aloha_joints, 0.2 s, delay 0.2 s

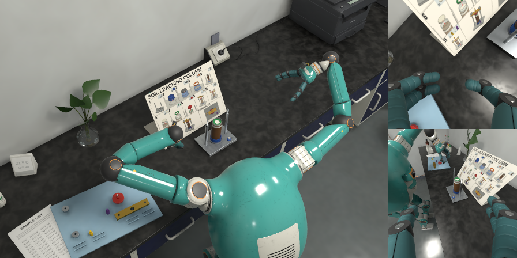R joints 46 85 25 83 137 -108 38, 417 -379 1146, 9 83 -55, 100 -8 4, 126, tips 0 -75 146, 12 74 147, -12 74 147. L joints 139 92 -96 143 -97 72 -42, 435 208 988, 49 -4 -87, -51 -83 -25, 41, tips 0 30 130, 12 -29 130, -12 -28 130. Torso joints 397. Base. Camera -676 599 2467, 59 -28 -76, -40 -92 2
[2.419, 1.603, -1.671, 2.497, -1.693, 1.265, -0.730, 0.33, 0.000, 0.030, 0.130, 0.012, -0.029, 0.130, -0.012, -0.028, 0.130, 0.808, 1.480, 0.442, 1.454, 2.388, -1.881, 0.670, 1.00, 0.000, -0.075, 0.146, 0.012, 0.074, 0.147, -0.012, 0.074, 0.147, 0.397, 0.000, 0.000, 0.000]

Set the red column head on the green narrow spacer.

[2.433, 1.853, -1.836, 2.501, -1.703, 1.306, -0.989, 0.33, 0.000, 0.031, 0.130, 0.012, -0.029, 0.130, -0.012, -0.029, 0.131, 0.807, 1.479, 0.440, 1.455, 2.386, -1.881, 0.669, 1.00, 0.000, -0.075, 0.146, 0.012, 0.074, 0.147, -0.012, 0.074, 0.147, 0.398, 0.000, 0.000, 0.000]
